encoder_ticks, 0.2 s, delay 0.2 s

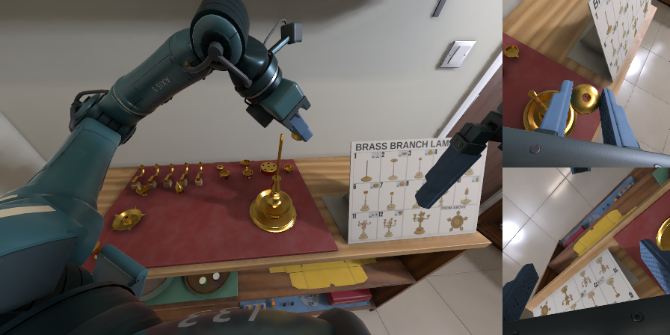R joints 139 43 -100 115 -48 97 -109, 320 -148 343, 0 0 -100, 0 100 0, 110. L joints 96 47 -60 123 -94 82 38, 431 87 343, 53 -45 -72, -65 -76 -1, 30. Torso joints 345. Base. Head 26 37. Camera 108 38 487, 72 35 -60, 44 -90 0
3628,2533,912,3351,1504,3154,813,110,3146,2579,1367,3449,981,2981,2477,30,345,0,0,2048,2342,2471

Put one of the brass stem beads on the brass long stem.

3628,2533,912,3351,1504,3154,813,110,3123,2613,1374,3420,989,2966,2411,0,345,0,0,2048,2342,2471
